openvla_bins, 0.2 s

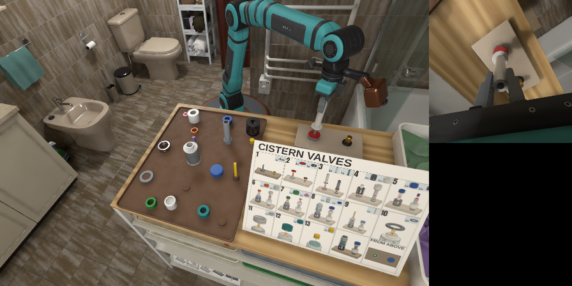R 379 -127 808, 11 66 74, 66 -61 44, 21. Base. Camera 737, -11 -66 -74

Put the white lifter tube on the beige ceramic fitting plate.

130 137 138 128 128 128 24 128 128 128
